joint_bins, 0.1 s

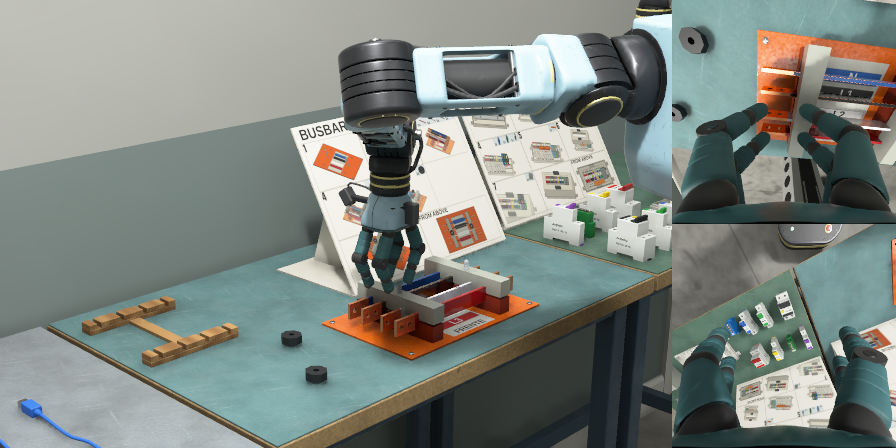R joints 95 39 -82 87 94 -101 -41, 519 -179 1139, 0 0 -100, 0 100 0, 112, tips 19 -66 131, 19 66 131, -19 66 131, -19 -66 131. L joints 42 96 -66 125 -100 67 -28, 332 390 943, 0 0 -100, 50 -86 0, 31, tips 18 23 131, 19 -24 131, -19 -24 131, -19 24 131. Torso joints 785. Base. Camera -1103 994 1511, 90 -32 -30, -34 -94 0

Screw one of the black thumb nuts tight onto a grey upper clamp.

128 128 128 128 128 128 128 255 128 128 128 128 128 128 128 128 128 128 128 128 131 131 121 117 134 123 129 72 128 128 128 128 128 128 128 128 128 128 128 128 128 128 128 128
